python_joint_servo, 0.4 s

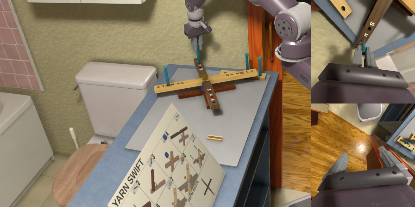R joints -9 -5 24 124 0 38 10, 318 -147 311, 0 0 -100, 0 100 0, 94. L joints 18 59 14 60 2 40 -16, 583 350 149, 13 1 -99, -6 100 0, 13. Torso joints 867. Base. Camera -1062 898 1078, 81 -15 -57, -29 -94 -16
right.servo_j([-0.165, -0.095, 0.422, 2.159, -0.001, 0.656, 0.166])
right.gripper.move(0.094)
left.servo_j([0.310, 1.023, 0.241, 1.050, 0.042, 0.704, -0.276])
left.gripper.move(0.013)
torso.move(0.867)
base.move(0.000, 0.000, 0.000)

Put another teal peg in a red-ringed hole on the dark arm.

right.servo_j([-0.166, -0.096, 0.421, 2.159, -0.001, 0.659, 0.167])
left.servo_j([0.308, 1.012, 0.241, 1.058, 0.041, 0.712, -0.274])
left.gripper.move(0.000)
